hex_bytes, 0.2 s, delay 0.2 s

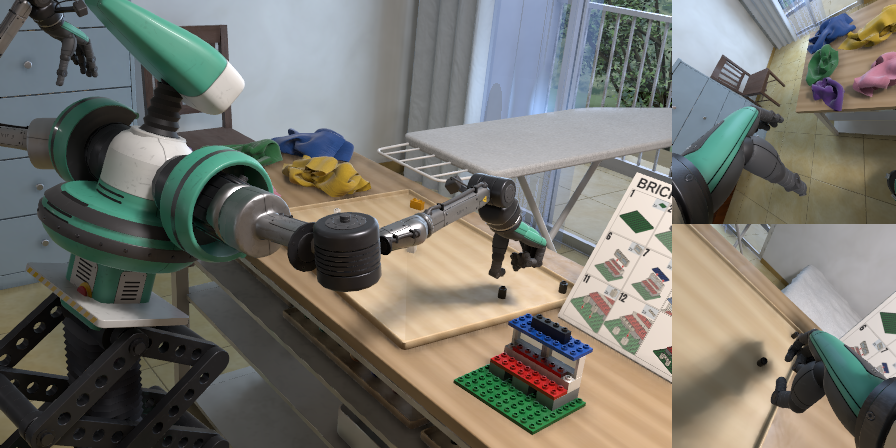R 356 651 1336, 0 100 0, 78 0 62, 15, tips 17 25 106, 17 68 108, 7 44 74, -10 40 66, -21 39 59. L -570 430 1816, -2 100 -1, -35 -2 -94, 96, tips 15 12 123, 21 -106 124, 4 -106 125, -13 -107 122, -28 -104 102. Base. Camera 719, 2 39 92, 100 -5 0

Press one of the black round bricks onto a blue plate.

83C83187A7FF805818D72800800800800800800800800800800800800800800800800800800800800800000800800800800800800800800800800800800800800800800800800
